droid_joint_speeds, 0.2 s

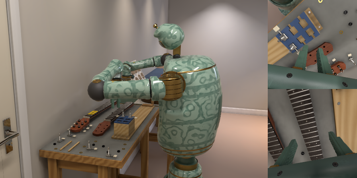R joints 115 71 -119 90 -112 93 -99, 469 -474 101, -1 0 -100, -100 3 1, 76. L joints 92 15 -78 109 135 -128 -92, 390 14 173, -1 0 -100, 77 63 0, 22. Torso joints 325. Base. Camera -90 1447 606, 25 -94 -22, -97 -26 1

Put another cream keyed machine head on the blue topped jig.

[0.00, -0.01, 0.00, -0.02, 0.00, 0.00, 0.00, 0.31, 0.09, 0.66, -0.27, 0.25, -0.25, 0.47, 1.17, 0.80, 0.000, 0.000, 0.000, 0.00]
